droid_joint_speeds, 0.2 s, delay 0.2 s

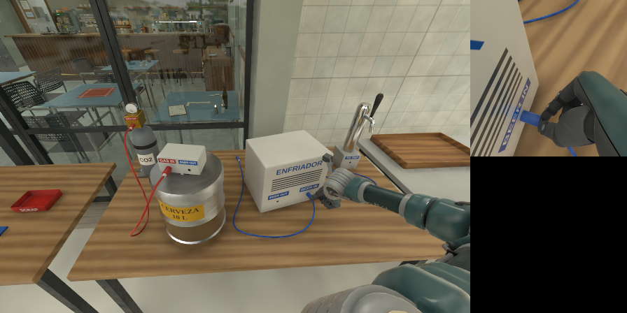R joints 106 116 -128 93 -127 50 -51, 289 -677 62, 58 6 -81, -42 -83 -37, 0, tips 14 41 125, 16 57 126, 6 43 71, -10 40 63, -21 40 57. Torso joints 729. Base. Head -44 36. Camera 113 -68 667, 58 -56 -59, -70 -72 0

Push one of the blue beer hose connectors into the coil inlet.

[-0.07, 0.13, 0.26, 0.08, 0.09, 0.13, -0.20, 0.85, 0.000, 0.000, 0.000, 0.000, 0.007, 0.000, 0.000, 0.000, 0.005, 0.000, 0.000, 0.000, 0.000, 0.000, 0.000, 0.000, 0.000, 0.000, 0.00, 0.00, 0.00]
